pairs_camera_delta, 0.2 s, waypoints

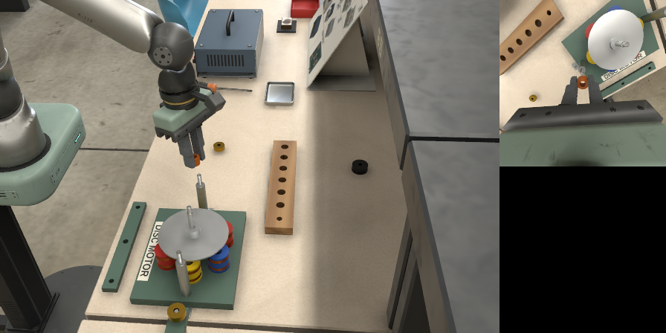R -104 -17 987, 11 80 59, -58 54 -61, 18. Camera 782, -4 -77 -64

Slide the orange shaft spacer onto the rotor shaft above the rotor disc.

position x=-3 y=+27 z=-47 rotation rx=-0.2 ry=+0.1 rz=+0.0 grip=-17
